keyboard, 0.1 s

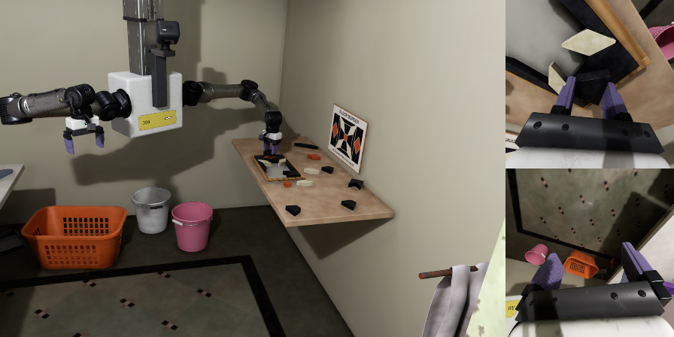R -544 506 1322, 0 100 0, -69 0 -73, 94. L 138 741 2031, 0 100 0, -71 0 70, 44. Base. Camera 1636, 2 39 92, 100 -6 0

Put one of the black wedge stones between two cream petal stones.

L> d3 s7 e4 x9
